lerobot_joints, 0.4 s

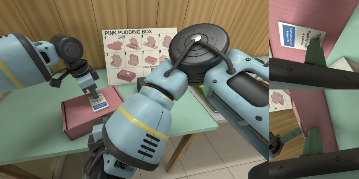R joints 139 -4 -121 124 34 -104 47, 484 12 55, 94 -3 -34, -34 0 -94, 0. L joints 132 17 -93 74 102 -82 -19, 600 39 84, 4 -17 -98, 97 24 0, 0. Torso joints 316. Base. Head -16 40. Camera 224 -24 406, 74 -21 -64, -28 -96 0
{"right_j1.pos": 139.3, "right_j2.pos": -3.6, "right_j3.pos": -121.5, "right_j4.pos": 123.5, "right_j5.pos": 34.0, "right_j6.pos": -104.1, "right_j7.pos": 46.5, "right_grip.pos": 0, "left_j1.pos": 131.6, "left_j2.pos": 16.7, "left_j3.pos": -93.2, "left_j4.pos": 74.5, "left_j5.pos": 101.6, "left_j6.pos": -81.9, "left_j7.pos": -18.7, "left_grip.pos": 0, "t1.pos": 315.9, "forward.pos": 0.0, "left.pos": 0.0, "turn_left.pos": 0.0, "pan.pos": -16.1, "tilt.pos": 40.1}

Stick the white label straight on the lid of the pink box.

{"right_j1.pos": 139.5, "right_j2.pos": -3.8, "right_j3.pos": -122.0, "right_j4.pos": 123.0, "right_j5.pos": 34.2, "right_j6.pos": -103.3, "right_j7.pos": 46.9, "right_grip.pos": 0, "left_j1.pos": 132.6, "left_j2.pos": 18.4, "left_j3.pos": -94.8, "left_j4.pos": 82.4, "left_j5.pos": 102.2, "left_j6.pos": -79.9, "left_j7.pos": -13.0, "left_grip.pos": 0, "t1.pos": 317.5, "forward.pos": 0.1, "left.pos": -0.2, "turn_left.pos": 0.0, "pan.pos": -16.0, "tilt.pos": 40.1}
